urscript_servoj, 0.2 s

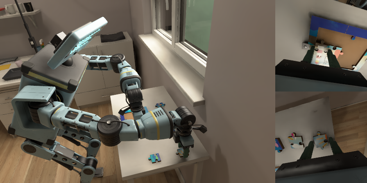R joints 114 27 -77 43 77 -89 6, 692 -330 21, 1 -1 -100, 15 -99 1, 52. L joints 126 -12 -103 68 -83 78 89, 486 -136 25, 0 0 -100, -17 99 0, 43. Torso joints 310. Base. Camera 522 -898 743, -2 84 -54, 99 -4 -9
servoj([1.9837, 0.4706, -1.3430, 0.7424, 1.3472, -1.5584, 0.1016]) # right
rq_move(135) # right
servoj([2.1964, -0.2110, -1.7987, 1.1855, -1.4408, 1.3687, 1.5468]) # left
rq_move(155) # left
set_torso([0.310])
set_base([0.000, 0.000, 0.0000])

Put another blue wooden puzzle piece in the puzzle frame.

servoj([1.9802, 0.4698, -1.3426, 0.7421, 1.3459, -1.5556, 0.1018]) # right
servoj([2.1972, -0.2086, -1.7981, 1.1894, -1.4411, 1.3672, 1.5481]) # left
rq_move(173) # left
